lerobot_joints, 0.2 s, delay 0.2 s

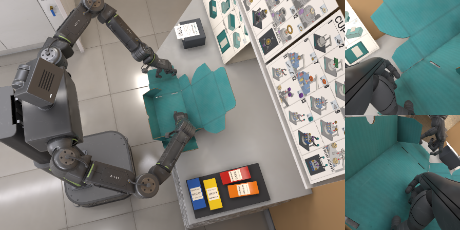R joints 64 30 -80 80 94 -58 -48, 524 -52 1, 1 -5 -100, 3 100 -5, 31, tips 13 9 91, 13 68 90, 5 37 62, -8 33 56, -18 33 50. L joints 91 57 -122 109 33 -28 88, 525 195 21, 4 -28 -96, -99 13 -8, 32, tips 13 -9 91, 13 -70 92, 5 -37 63, -8 -34 56, -18 -33 50. Torso joints 763. Base. Camera 395 -561 1534, 7 34 -94, 97 -23 -1
{"right_j1.pos": 64.3, "right_j2.pos": 30.5, "right_j3.pos": -79.8, "right_j4.pos": 80.2, "right_j5.pos": 93.5, "right_j6.pos": -57.5, "right_j7.pos": -48.2, "right_grip.pos": 39, "right_thumb_x.pos": 12.7, "right_thumb_y.pos": 8.8, "right_thumb_z.pos": 91.2, "right_index_x.pos": 13.1, "right_index_y.pos": 68.0, "right_index_z.pos": 89.8, "right_middle_x.pos": 5.1, "right_middle_y.pos": 36.8, "right_middle_z.pos": 62.3, "right_ring_x.pos": -8.4, "right_ring_y.pos": 33.5, "right_ring_z.pos": 55.6, "right_little_x.pos": -18.3, "right_little_y.pos": 32.8, "right_little_z.pos": 50.4, "left_j1.pos": 90.8, "left_j2.pos": 57.1, "left_j3.pos": -122.4, "left_j4.pos": 109.1, "left_j5.pos": 32.6, "left_j6.pos": -28.1, "left_j7.pos": 87.9, "left_grip.pos": 39, "left_thumb_x.pos": 13.0, "left_thumb_y.pos": -8.9, "left_thumb_z.pos": 90.9, "left_index_x.pos": 12.7, "left_index_y.pos": -69.6, "left_index_z.pos": 91.8, "left_middle_x.pos": 5.2, "left_middle_y.pos": -36.7, "left_middle_z.pos": 62.8, "left_ring_x.pos": -8.3, "left_ring_y.pos": -33.6, "left_ring_z.pos": 55.7, "left_little_x.pos": -18.0, "left_little_y.pos": -32.8, "left_little_z.pos": 50.5, "t1.pos": 762.8, "forward.pos": 0.0, "left.pos": 0.0, "turn_left.pos": 0.0}

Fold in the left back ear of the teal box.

{"right_j1.pos": 63.6, "right_j2.pos": 29.7, "right_j3.pos": -80.5, "right_j4.pos": 78.8, "right_j5.pos": 92.6, "right_j6.pos": -57.6, "right_j7.pos": -48.5, "right_grip.pos": 50, "right_thumb_x.pos": 12.8, "right_thumb_y.pos": 5.4, "right_thumb_z.pos": 91.2, "right_index_x.pos": 12.1, "right_index_y.pos": 79.3, "right_index_z.pos": 95.4, "right_middle_x.pos": 4.9, "right_middle_y.pos": 36.8, "right_middle_z.pos": 62.6, "right_ring_x.pos": -8.5, "right_ring_y.pos": 33.6, "right_ring_z.pos": 55.9, "right_little_x.pos": -18.1, "right_little_y.pos": 32.9, "right_little_z.pos": 50.5, "left_j1.pos": 89.4, "left_j2.pos": 46.0, "left_j3.pos": -120.6, "left_j4.pos": 94.4, "left_j5.pos": 49.7, "left_j6.pos": -28.1, "left_j7.pos": 77.8, "left_grip.pos": 39, "left_thumb_x.pos": 12.9, "left_thumb_y.pos": -9.0, "left_thumb_z.pos": 90.9, "left_index_x.pos": 12.6, "left_index_y.pos": -69.6, "left_index_z.pos": 91.9, "left_middle_x.pos": 5.2, "left_middle_y.pos": -36.7, "left_middle_z.pos": 62.8, "left_ring_x.pos": -8.3, "left_ring_y.pos": -33.7, "left_ring_z.pos": 55.7, "left_little_x.pos": -17.6, "left_little_y.pos": -32.8, "left_little_z.pos": 50.8, "t1.pos": 761.0, "forward.pos": 0.0, "left.pos": 0.1, "turn_left.pos": 0.0}
